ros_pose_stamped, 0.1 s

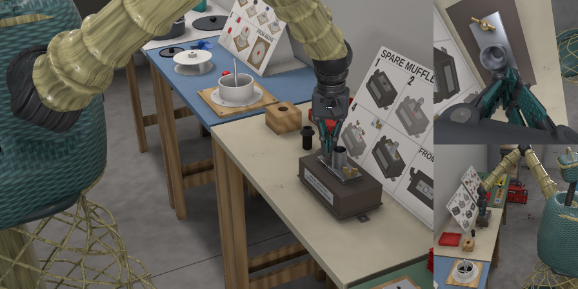R 671 -329 115, 1 0 -100, -80 60 0, 3. Base. Camera 44 -1318 812, 28 82 -50, 93 -37 -7
pose: {position: {x: 0.6706, y: -0.3295, z: 0.1153}, orientation: {x: -0.446, y: 0.895, z: -0.001, w: 0.003}}
gripper: {position: 0.0027}
base: {forward: 0.0000, left: 0.0000, turn_left: 0.000}

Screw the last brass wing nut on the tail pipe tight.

pose: {position: {x: 0.6712, y: -0.3309, z: 0.1154}, orientation: {x: -0.200, y: 0.980, z: -0.001, w: 0.002}}
gripper: {position: 0.0000}
base: {forward: 0.0000, left: 0.0001, turn_left: 0.000}
